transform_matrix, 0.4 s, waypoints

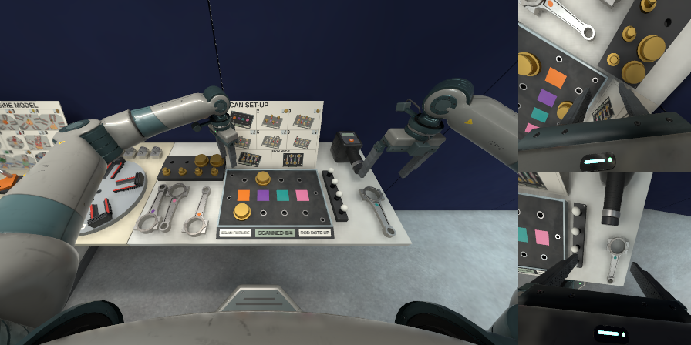R 505 -418 154, 0 0 -100, 0 -100 0, 128. L 648 130 74, 0 -1 -100, 77 64 -1, 67. Base. Head 0 50. Camera 133 -2 603, 64 0 -77, 0 -100 0
right matrix: 1.000 0.000 -0.002 0.505 0.000 -1.000 0.002 -0.418 -0.002 -0.002 -1.000 0.154; gripper: 0.128
left matrix: -0.643 0.766 -0.004 0.648 0.766 0.643 -0.009 0.130 -0.004 -0.009 -1.000 0.074; gripper: 0.067
base: 0.000 0.000 0.000
head: 0.001 0.871

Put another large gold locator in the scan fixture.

left matrix: -0.643 0.766 -0.001 0.700 0.766 0.643 -0.003 0.271 -0.001 -0.002 -1.000 0.058
head: -0.001 0.872
